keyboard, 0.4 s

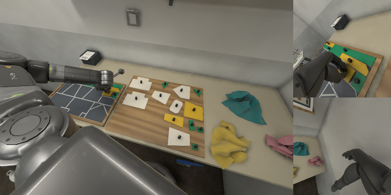R 583 -22 -29, 0 100 0, 89 0 45, 96, tips 15 -12 123, 21 106 124, 4 106 125, -13 107 122, -28 104 102. L -260 561 490, -2 100 4, 71 4 -70, 4, tips 15 -35 124, 24 -55 126, 6 -54 125, -10 -43 56, -22 -42 51. Base. Head 33 52. Camera 601, 0 79 61, 100 0 0

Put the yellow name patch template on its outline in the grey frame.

L> d1 f9 i1 x4
